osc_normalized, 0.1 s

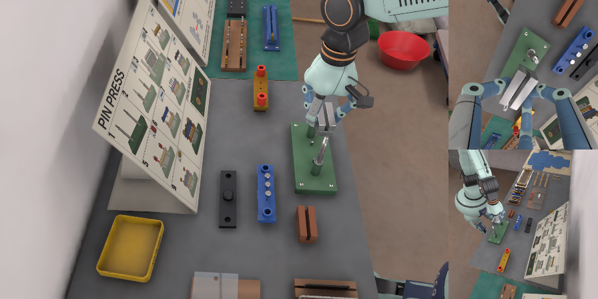R 382 -154 146, 0 0 -100, 94 34 0, 23, tips 0 -31 146, 6 12 141, -6 12 141. Base. Camera 356 408 689, 25 -58 -78, -92 -39 0

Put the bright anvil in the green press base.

[0.004, 0.001, -0.104, 0.000, 0.000, 0.000, 0.89, 0.000, 0.000, 0.000, 0.000, 0.000, 0.000, 0.000, 0.000, 0.000, 0.000, 0.000, 0.000]
